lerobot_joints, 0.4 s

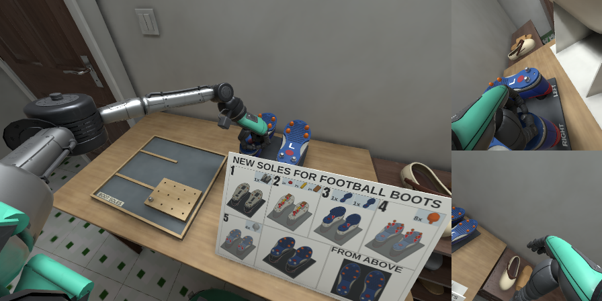R joints -2 128 37 88 117 -77 21, 479 -335 551, 0 0 -100, 100 0 0, 96, tips 15 -12 123, 21 106 124, 4 106 125, -13 107 122, -28 104 102. L joints 85 41 -88 81 108 -53 -44, 556 99 134, 0 -1 -100, -27 96 -1, 0, tips 24 -37 106, 18 -58 109, 7 -45 63, -10 -42 56, -22 -42 51. Torso joints 258. Base. Head 20 39. Camera 127 29 554, 66 27 -70, 34 -94 -4
{"right_j1.pos": -1.8, "right_j2.pos": 128.2, "right_j3.pos": 36.8, "right_j4.pos": 88.1, "right_j5.pos": 117.3, "right_j6.pos": -77.4, "right_j7.pos": 20.6, "right_grip.pos": 100, "right_thumb_x.pos": 14.9, "right_thumb_y.pos": -12.0, "right_thumb_z.pos": 123.1, "right_index_x.pos": 21.1, "right_index_y.pos": 105.6, "right_index_z.pos": 124.2, "right_middle_x.pos": 4.0, "right_middle_y.pos": 106.3, "right_middle_z.pos": 125.3, "right_ring_x.pos": -12.5, "right_ring_y.pos": 106.7, "right_ring_z.pos": 121.6, "right_little_x.pos": -28.1, "right_little_y.pos": 104.4, "right_little_z.pos": 102.2, "left_j1.pos": 85.0, "left_j2.pos": 41.4, "left_j3.pos": -88.4, "left_j4.pos": 81.2, "left_j5.pos": 107.8, "left_j6.pos": -53.5, "left_j7.pos": -44.3, "left_grip.pos": 0, "left_thumb_x.pos": 24.0, "left_thumb_y.pos": -36.5, "left_thumb_z.pos": 105.6, "left_index_x.pos": 18.2, "left_index_y.pos": -57.7, "left_index_z.pos": 109.0, "left_middle_x.pos": 6.6, "left_middle_y.pos": -45.1, "left_middle_z.pos": 62.8, "left_ring_x.pos": -9.7, "left_ring_y.pos": -42.3, "left_ring_z.pos": 55.8, "left_little_x.pos": -21.9, "left_little_y.pos": -41.7, "left_little_z.pos": 50.9, "t1.pos": 258.2, "forward.pos": 0.0, "left.pos": 0.0, "turn_left.pos": 0.0, "pan.pos": 20.0, "tilt.pos": 39.0}

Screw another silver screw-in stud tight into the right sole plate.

{"right_j1.pos": -1.9, "right_j2.pos": 128.3, "right_j3.pos": 36.8, "right_j4.pos": 88.1, "right_j5.pos": 117.3, "right_j6.pos": -77.4, "right_j7.pos": 20.6, "right_grip.pos": 100, "right_thumb_x.pos": 14.9, "right_thumb_y.pos": -12.0, "right_thumb_z.pos": 123.1, "right_index_x.pos": 21.1, "right_index_y.pos": 105.6, "right_index_z.pos": 124.3, "right_middle_x.pos": 3.9, "right_middle_y.pos": 106.3, "right_middle_z.pos": 125.3, "right_ring_x.pos": -12.6, "right_ring_y.pos": 106.7, "right_ring_z.pos": 121.6, "right_little_x.pos": -28.2, "right_little_y.pos": 104.3, "right_little_z.pos": 102.2, "left_j1.pos": 85.0, "left_j2.pos": 41.3, "left_j3.pos": -88.4, "left_j4.pos": 80.7, "left_j5.pos": 107.9, "left_j6.pos": -53.8, "left_j7.pos": -44.3, "left_grip.pos": 8, "left_thumb_x.pos": 22.6, "left_thumb_y.pos": -27.9, "left_thumb_z.pos": 106.4, "left_index_x.pos": 17.1, "left_index_y.pos": -65.8, "left_index_z.pos": 108.4, "left_middle_x.pos": 6.6, "left_middle_y.pos": -44.6, "left_middle_z.pos": 65.3, "left_ring_x.pos": -9.8, "left_ring_y.pos": -41.7, "left_ring_z.pos": 57.7, "left_little_x.pos": -21.5, "left_little_y.pos": -41.7, "left_little_z.pos": 50.9, "t1.pos": 258.1, "forward.pos": -0.2, "left.pos": -0.1, "turn_left.pos": 0.0, "pan.pos": 20.0, "tilt.pos": 39.0}
